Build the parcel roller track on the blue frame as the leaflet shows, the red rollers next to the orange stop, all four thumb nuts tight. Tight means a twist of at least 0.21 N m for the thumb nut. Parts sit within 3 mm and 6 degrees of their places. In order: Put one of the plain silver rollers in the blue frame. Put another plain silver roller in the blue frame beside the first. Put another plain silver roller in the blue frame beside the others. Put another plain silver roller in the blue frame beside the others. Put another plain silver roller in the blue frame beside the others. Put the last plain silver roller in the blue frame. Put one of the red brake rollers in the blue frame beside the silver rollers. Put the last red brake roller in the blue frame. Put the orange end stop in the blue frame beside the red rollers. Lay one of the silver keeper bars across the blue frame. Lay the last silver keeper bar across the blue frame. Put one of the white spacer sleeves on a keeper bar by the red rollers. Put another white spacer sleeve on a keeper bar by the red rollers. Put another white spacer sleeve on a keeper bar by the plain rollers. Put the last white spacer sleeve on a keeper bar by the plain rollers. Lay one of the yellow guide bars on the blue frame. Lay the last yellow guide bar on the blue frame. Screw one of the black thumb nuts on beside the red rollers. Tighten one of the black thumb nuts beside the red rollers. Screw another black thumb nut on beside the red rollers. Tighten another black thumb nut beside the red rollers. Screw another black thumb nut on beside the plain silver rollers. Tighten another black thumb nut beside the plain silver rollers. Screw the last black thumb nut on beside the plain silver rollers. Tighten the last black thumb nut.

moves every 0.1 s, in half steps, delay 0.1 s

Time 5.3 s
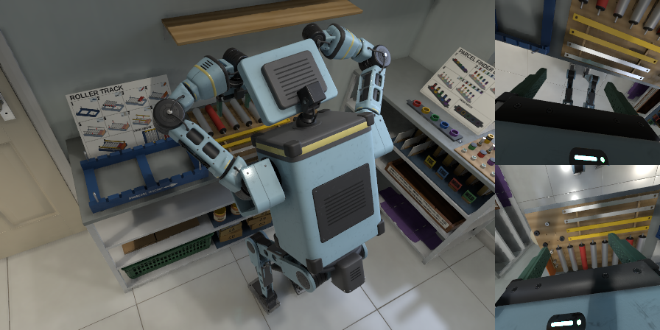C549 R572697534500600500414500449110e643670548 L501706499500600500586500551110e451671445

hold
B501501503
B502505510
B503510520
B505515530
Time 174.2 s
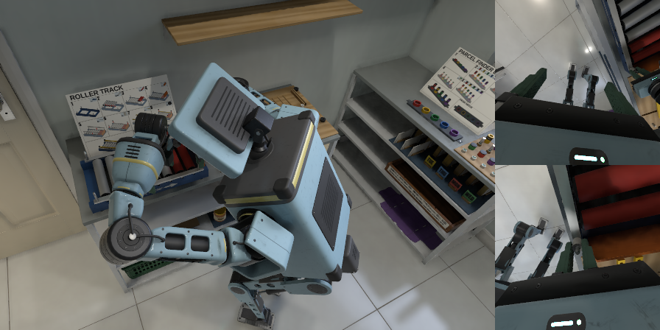C549 R469760472499600500455500589016e504714541 L446706412500600501531500595110e443671337

R500508500
hold
hold
hold
R500500500500500500510
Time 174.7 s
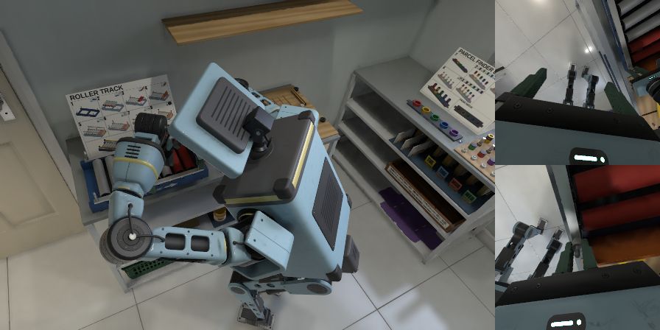C549 R469761472499600500455500589016e505715541 L446706412500600501531500595110e443671337

hold
hold
hold
R500488500
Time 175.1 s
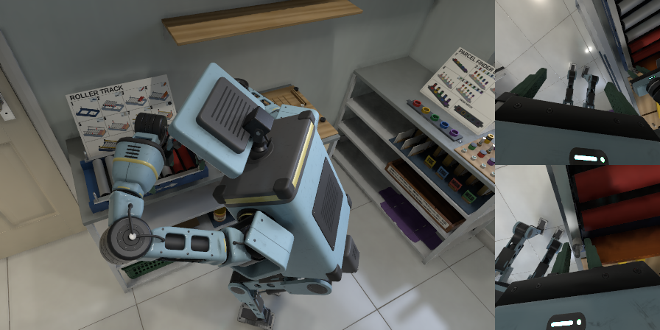C549 R469761473499600500455500589026e505715541 L446706412500600501532500595110e443671337

R500470500e496476498
R502452505
R507442517
R516452544
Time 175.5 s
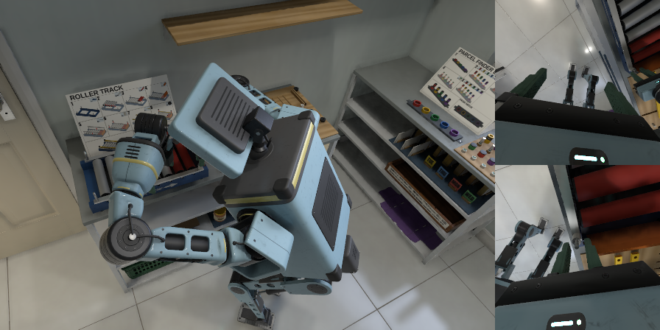C549 R470752474499600500455500589026e505709542 L446706412500600501531499595110e443671337

R528476574501502498500
R537494594501504498500
R540500600500504500500
R543500599
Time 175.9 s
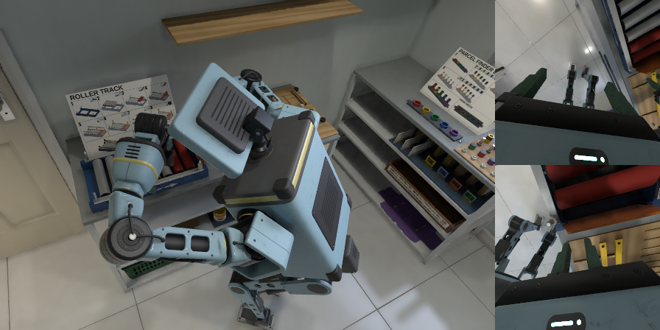C549 R478748495499600500457500590026e523708552 L446706412500600501532499595110e443671337

R546500598500502500500
R549500595501504498500e612492526
R553500593501504498500
R554502589500504500500
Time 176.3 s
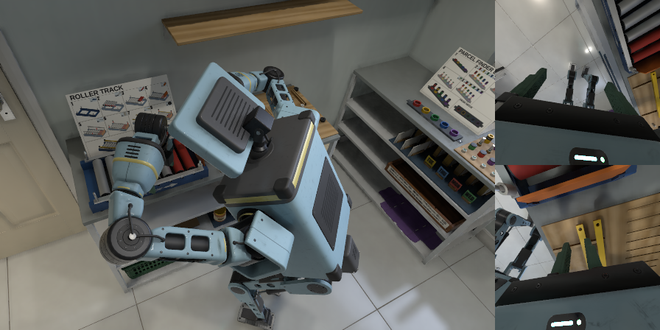C549 R487748513500600500459500591026e548708559 L446706412500600501532499595110e443670337

R560502587500504500500
R566500583500504500500
R573498578501504498500
R578500572501504498500e610494476
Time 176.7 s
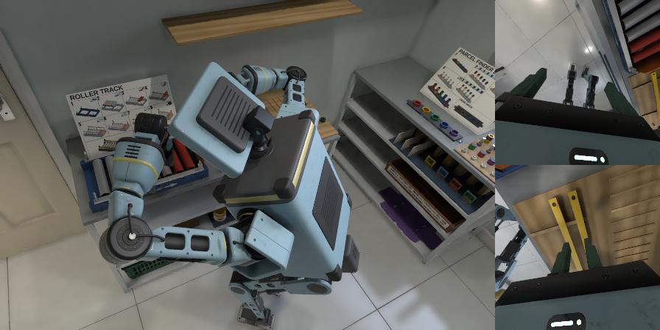C549 R503749533500600500462500593026e573706557 L446706412500600501532499595110e443670337

R582500569502504501500e607498468
R585500564502504501500
R589498559500504500500
R592500554501504498500
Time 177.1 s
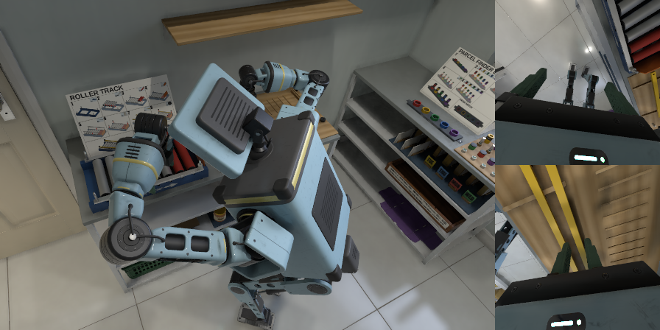C549 R522749546499600500465500594026e596705549 L446706412500600501531499595110e443671337

R593500550501504498500e588498443
R594502548500504500500e581504439
R595502547500506500500e573504438
R599502544
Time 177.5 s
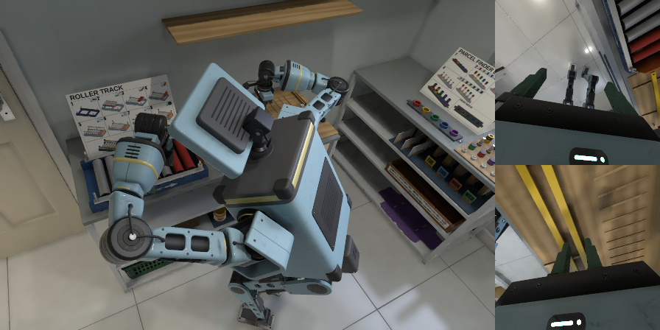C549 R539749556499600500468500595026e614705536 L446706412500600501532499595110e443671337

R598502541501504498500
R599502539501504498500e550502440
R599502539500504500500e542504442
R598504541500504500500e538506445
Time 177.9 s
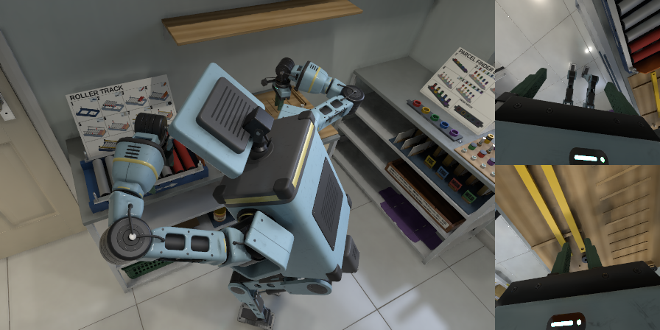C549 R563750566499600500471500596026e625706522 L446706412500600501531499595110e443671337

R598506541501504498500e529506454
R599506539501504498500e525506459
R599508539500504500500e520504463
R599508539500504500500e513500473
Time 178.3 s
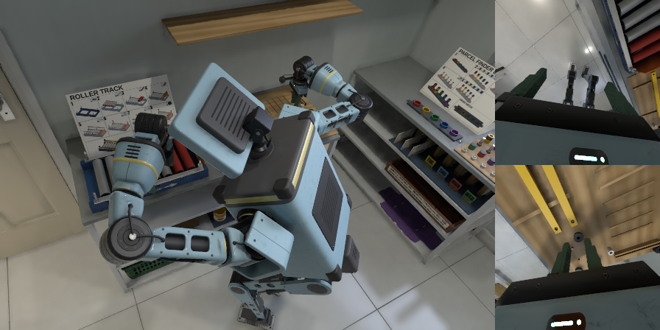C549 R585751574499600500473500596026e630707514 L446706412500600501532499595110e443671337

R598510541501504498500e510502480
R598512541501504498500e506502487
R599514539e504502493
R597516538500504500500e500504500
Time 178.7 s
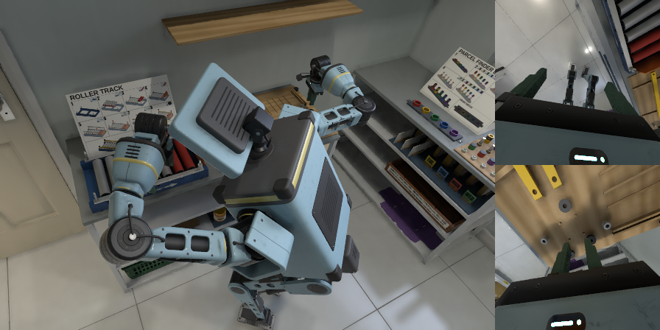C549 R606754583499600500476500597026e632707511 L446706412500600501531499595110e443671337

R592518539e496504507
R581520535503502499500e496504509
R565522527e496504509
R544520519501502498500e495506511
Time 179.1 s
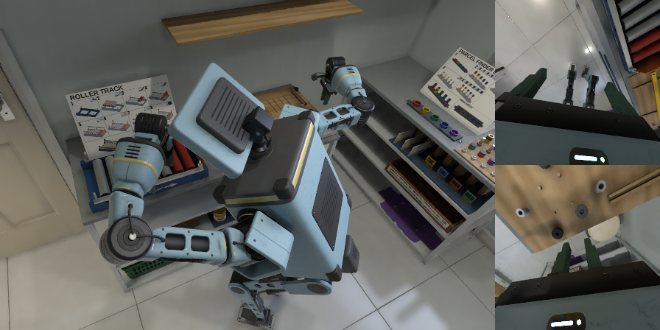C549 R622758590499600500477499597026e631708512 L446706412500600501532499595110e443671337

R527518513e496508509
R514514507
R505508503
R499504502
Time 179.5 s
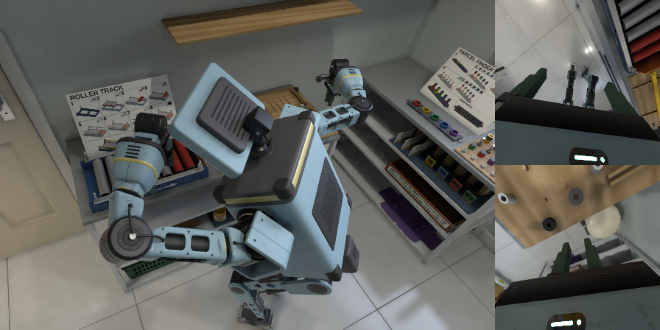C549 R625761591499600500478499598026e630709514 L446706412500600501531499595110e443671337

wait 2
R500500500
hold
B502502502
B506508508
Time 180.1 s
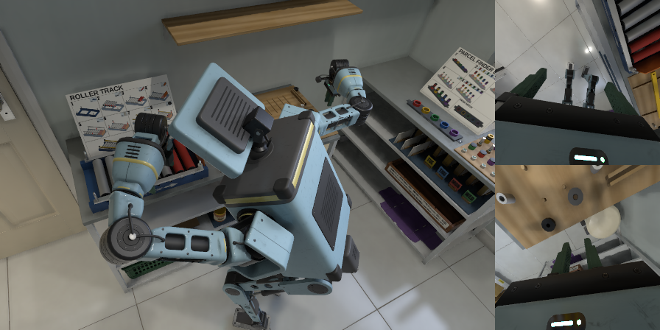C549 R624761591499600500478499597026e630710514 L446706412500600500531500595110e443671337

B512517516
B518525524
B521530528
B522531530
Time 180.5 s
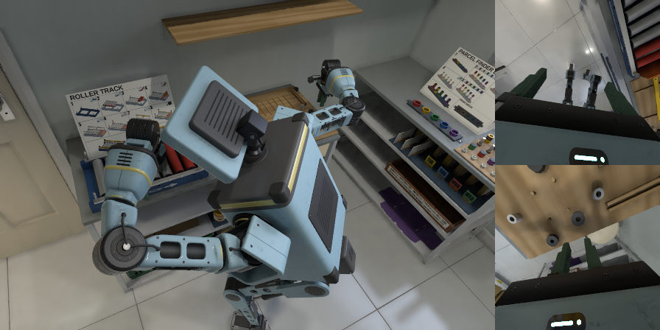C549 R603761588499600500472499596026e614710511 L437706398500600500525500597110e439671323

B520528528
B517523523
B511515515
B505507507
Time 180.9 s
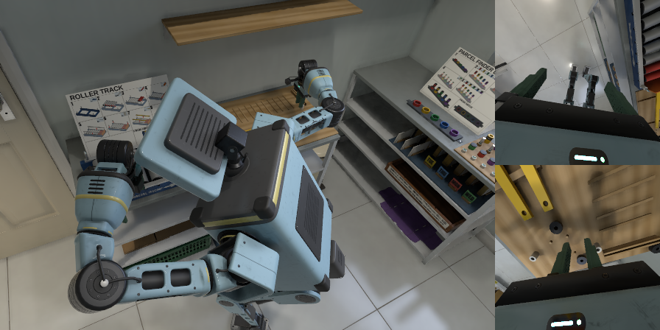C549 R580761583500600501465499594026e596709508 L427706382500600501518499598110e435671308

hold
hold
hold
hold
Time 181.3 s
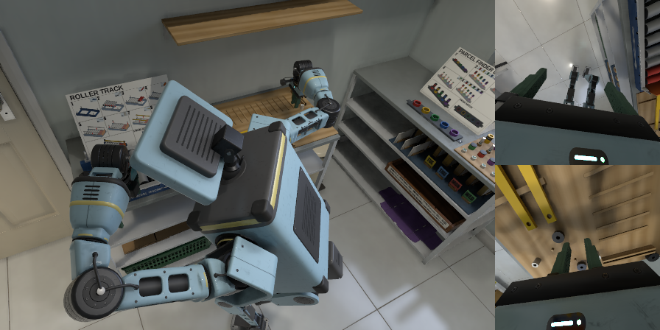C549 R580761584499600500465499594026e596709508 L428706382500600501518500598110e435671308

hold
hold
hold
R513500515500500500507
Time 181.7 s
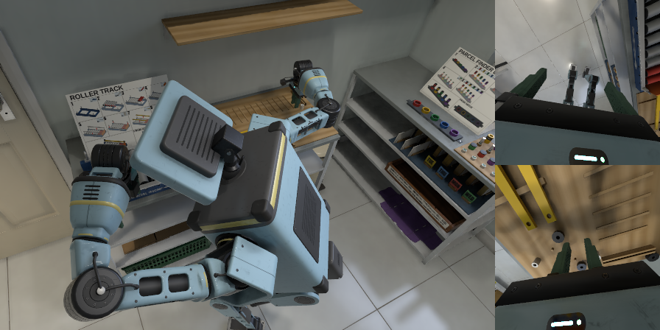C549 R580761584499600500465499594026e596710508 L428706382500600501518500598110e435671307

R529500532
R541500544
R546500551
R543500548
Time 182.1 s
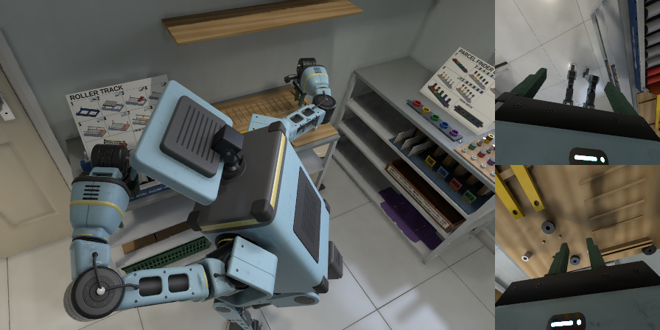C549 R587761592499600500465499594033e590708515 L428706382500600501518499598110e435671307

R533500536
R523500525
R516500517
R511500510
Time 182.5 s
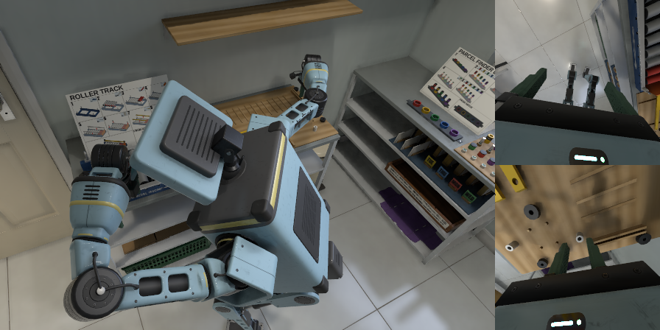C549 R593761599499600500465499594033e584708522 L427706382500600501518499598110e435671307

R506500505
hold
hold
hold
hold
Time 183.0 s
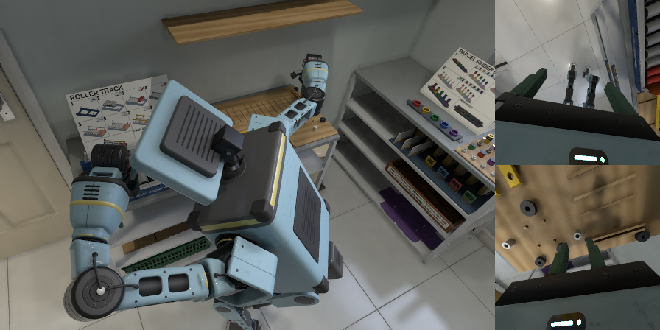C549 R594761599499600500465499594033e583708522 L428706382500600501518500598110e435671307

hold
R502500501
hold
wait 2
R502522501
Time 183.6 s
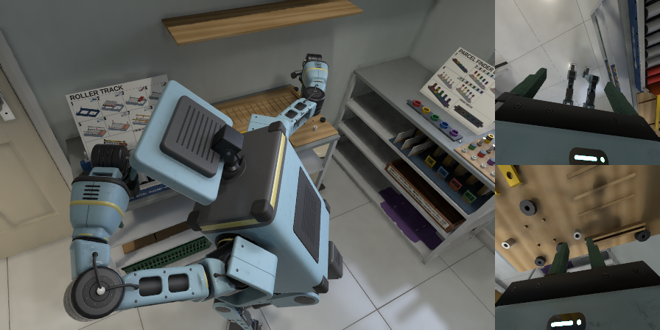C549 R594761599499600500465499594033e583708523 L428706382500600501518500598110e435671307

R502546501498500499500
R502558501
R502556501e495536502
R500540500e497528501
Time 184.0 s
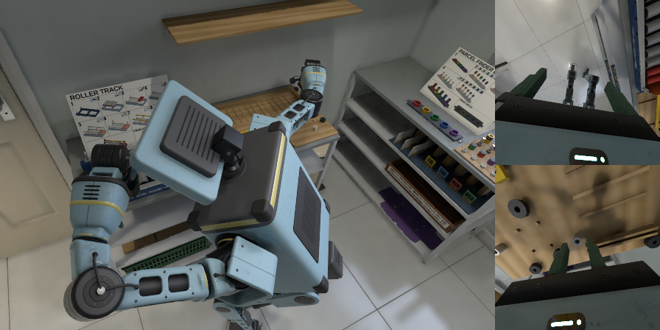C549 R594773599499600500465500594033e581713523 L428706382500600501518499598110e435671307

R500522500
hold
hold
hold
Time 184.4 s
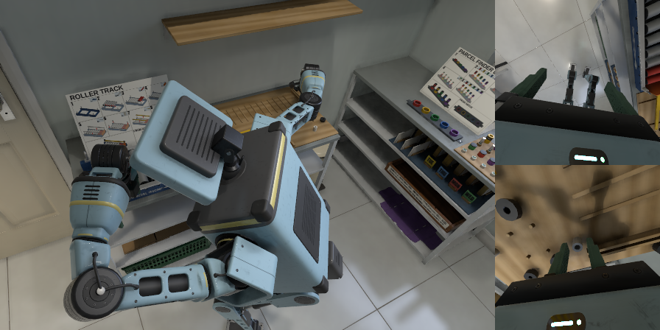C549 R594775599500600500465500594033e581715524 L428706382500600501518500598110e435671307

R499500502500500500475
hold
hold
hold
hold
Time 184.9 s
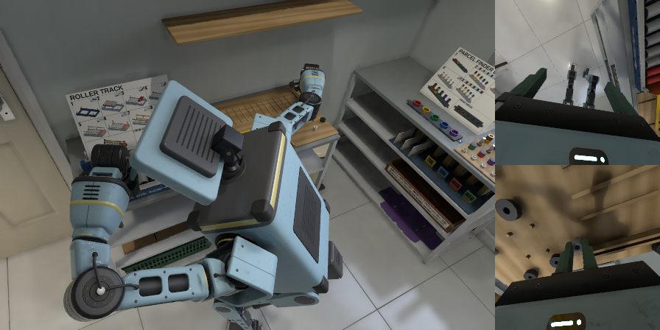C549 R594775600500600500465500594017e581715524 L428706382500600501518500598110e435671307

hold
R500488500
R498468499
R490450493
R476438481500498500500
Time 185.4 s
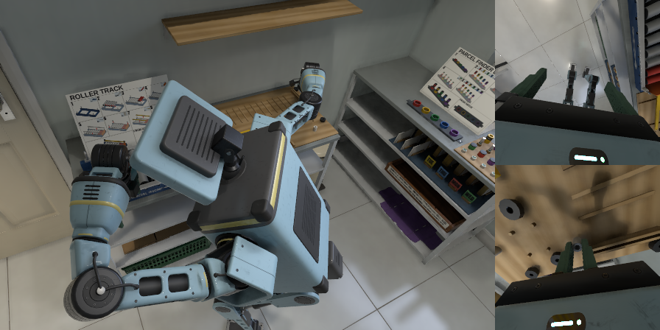C549 R593769599500600500465500594017e582712523 L428706382500600500518500598110e435671307

R455438469
R433446456e543480458
R415456445e540490455
R404462437e533494460
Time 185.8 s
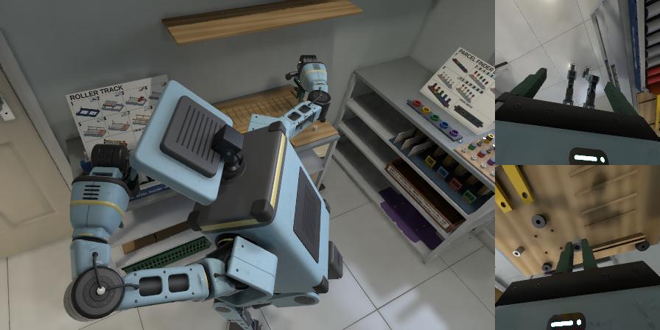C549 R583758592500600500464500593017e591707514 L428706382500600500518500598110e435670307

R392466429e526494466
R385470426499498502500e519496476
R382476427e507498490
R382480427e500500500
